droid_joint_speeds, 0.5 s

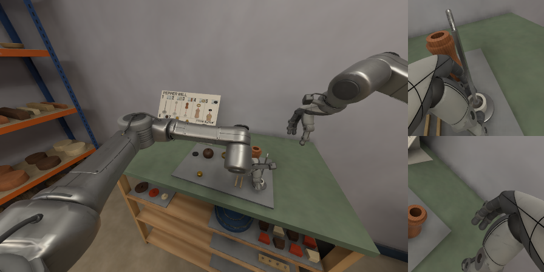R joints 84 62 -52 92 -104 83 -141, 665 -182 206, -1 1 -100, 99 15 -1, 61, tips 12 13 134, 26 90 135, 7 90 135, -11 44 72. L joints 85 39 -74 107 -127 66 -78, 577 -82 22, -1 -41 -91, -100 2 0, 18, tips 16 -26 122, 18 -74 124, 7 -48 68, -11 -47 60. Torso joints 598. Base. Head 17 30. Camera 143 25 462, 83 25 -50, 28 -96 0

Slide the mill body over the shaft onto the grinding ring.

[0.00, 0.00, 0.00, 0.00, 0.00, 0.00, 0.00, 0.41, 0.000, 0.000, 0.000, 0.000, 0.000, 0.000, 0.000, 0.000, 0.000, 0.000, 0.000, 0.000, 0.00, 0.00, 0.00, 0.00, 0.00, 0.00, 0.00, 0.75, -0.002, 0.012, 0.000, -0.002, -0.012, 0.000, 0.000, 0.002, 0.024, 0.000, 0.007, 0.021, 0.000, 0.000, 0.000, 0.000, 0.00, 0.00]
